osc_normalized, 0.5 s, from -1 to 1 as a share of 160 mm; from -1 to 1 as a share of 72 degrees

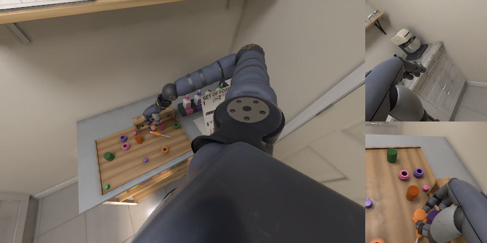R 422 -249 167, -17 23 -96, 93 36 -8, 6, tips 15 32 123, 16 61 124, 7 45 62, -10 43 56, -22 41 51. L 429 420 386, 32 11 -94, -88 -32 -34, 96, tips 15 12 123, 21 -106 124, 4 -106 125, -13 -107 122, -28 -104 102. Base. Head -54 55. Camera 92 -58 703, 34 -46 -82, -81 -59 0

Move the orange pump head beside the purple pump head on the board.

[-0.051, 0.309, -0.484, 0.007, -0.011, -0.216, 1.00, 0.000, 0.000, 0.000, 0.000, 0.000, 0.000, 0.000, 0.000, 0.000, 0.000, 0.000, 0.000, 0.000, 0.000, 0.000, 0.000, 0.000, 0.000, 0.000, 0.000, 0.000, -1.00, 0.000, 0.000, 0.000, 0.000, 0.000, 0.000, 0.000, 0.000, 0.000, 0.000, 0.000, 0.000, 0.000, 0.000, 0.000, 0.000, 0.000, 0.000, 0.000, 0.000]
